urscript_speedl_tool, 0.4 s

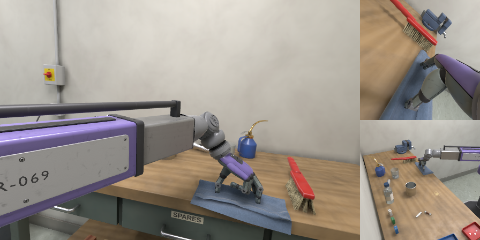R 193 296 508, 2 100 4, 95 -1 -31, 93, tips 16 -11 122, 24 104 119, 7 105 123, -9 31 79, -18 32 71. Camera 310, 1 16 99, 100 -7 0

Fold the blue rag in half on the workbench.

speedl(in_tool([-0.067, 0.003, -0.003, 0.03, 0.00, -0.18]), a=5)
rq_move(1)
set_thumb([-0.003, 0.000, -0.001])
set_index([0.000, 0.000, 0.000])
set_middle([0.000, 0.000, 0.000])
set_ring([0.000, 0.000, 0.000])
set_little([0.000, 0.000, 0.000])
